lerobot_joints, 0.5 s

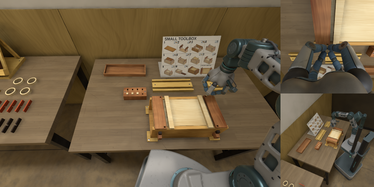R joints 63 -83 22 86 0 72 -49, 526 -8 1007, 0 0 -100, 37 93 0, 12, tips 0 -15 156, 15 0 156, 0 16 156, -16 0 156. Torso joints 582. Base. Head 22 54. Camera 8 190 1545, 54 22 -81, 37 -93 0
{"j1.pos": 63.2, "j2.pos": -82.9, "j3.pos": 22.2, "j4.pos": 85.9, "j5.pos": 0.2, "j6.pos": 72.0, "j7.pos": -48.6, "grip.pos": 8, "thumb_x.pos": 0.0, "thumb_y.pos": -15.0, "thumb_z.pos": 156.3, "index_x.pos": 15.4, "index_y.pos": 0.0, "index_z.pos": 156.2, "middle_x.pos": 0.0, "middle_y.pos": 16.4, "middle_z.pos": 156.4, "ring_x.pos": -16.0, "ring_y.pos": 0.0, "ring_z.pos": 156.5, "t1.pos": 582.4, "forward.pos": 0.0, "left.pos": 0.0, "turn_left.pos": 0.0, "pan.pos": 22.0, "tilt.pos": 54.0}

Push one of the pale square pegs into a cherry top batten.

{"j1.pos": 63.7, "j2.pos": -83.1, "j3.pos": 22.4, "j4.pos": 86.6, "j5.pos": -1.3, "j6.pos": 70.6, "j7.pos": -47.6, "grip.pos": 0, "thumb_x.pos": 0.0, "thumb_y.pos": -7.4, "thumb_z.pos": 152.7, "index_x.pos": 3.8, "index_y.pos": 0.0, "index_z.pos": 150.4, "middle_x.pos": 0.0, "middle_y.pos": 3.7, "middle_z.pos": 150.1, "ring_x.pos": -3.9, "ring_y.pos": 0.0, "ring_z.pos": 150.4, "t1.pos": 582.3, "forward.pos": 0.0, "left.pos": 0.0, "turn_left.pos": 0.0, "pan.pos": 21.9, "tilt.pos": 54.0}
